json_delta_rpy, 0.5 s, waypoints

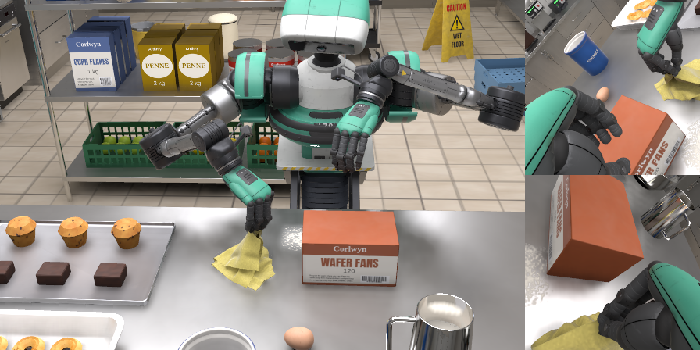R 531 -148 103, 2 1 -100, 51 86 2, 0, tips 15 41 125, 22 49 125, 4 51 126, -13 47 121, -28 49 109. L 455 41 215, 11 -8 -99, -85 50 -14, 24, tips 15 -27 124, 21 -66 125, 4 -67 125, -13 -67 122, -28 -69 109. Camera 1702 -12 872, -87 -9 -48, -8 100 -4

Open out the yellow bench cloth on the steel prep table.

{"right": {"position": {"x": -3.7, "y": -66.7, "z": 141.4}, "rotation": {"roll": 11.7, "pitch": -6.5, "yaw": 1.5}, "thumb": {"thumb_x": 1.6, "thumb_y": 14.9, "thumb_z": -5.1}, "index": {"index_x": -1.2, "index_y": -7.6, "index_z": -2.9}, "middle": {"middle_x": 0.3, "middle_y": -4.8, "middle_z": -2.1}, "ring": {"ring_x": 0.0, "ring_y": -0.1, "ring_z": 0.0}, "little": {"little_x": 0.2, "little_y": 0.6, "little_z": -0.1}}, "left": {"position": {"x": -0.2, "y": 0.0, "z": 0.0}, "ring": {"ring_x": 0.1, "ring_y": -0.4, "ring_z": 0.3}, "little": {"little_x": 0.1, "little_y": -0.1, "little_z": 0.0}}}
